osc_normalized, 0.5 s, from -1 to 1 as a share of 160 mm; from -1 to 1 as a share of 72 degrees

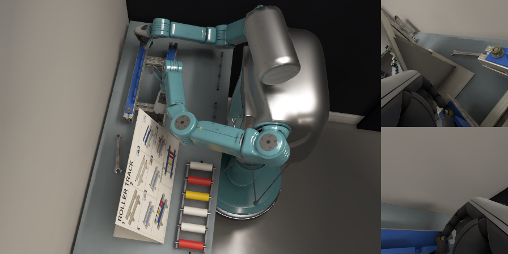R 521 -381 859, 0 0 -100, 72 -69 0, 2, tips 17 34 106, 18 58 108, 6 45 63. L 423 -34 859, 0 0 -100, -26 -97 0, 8, tips 17 -30 106, 18 -63 108, 6 -44 74. Base. Camera 338 710 2365, -2 -42 -91, -100 -4 4

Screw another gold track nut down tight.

[0.006, 0.002, -0.002, -0.004, 0.001, 0.354, 0.84, -0.007, -0.052, 0.012, -0.013, 0.057, 0.019, 0.000, 0.000, 0.000, 0.011, 0.012, -0.003, -0.001, -0.001, -0.347, 1.00, 0.006, -0.025, -0.017, 0.009, 0.042, -0.022, 0.000, 0.000, 0.000, 0.000, 0.000, 0.000]
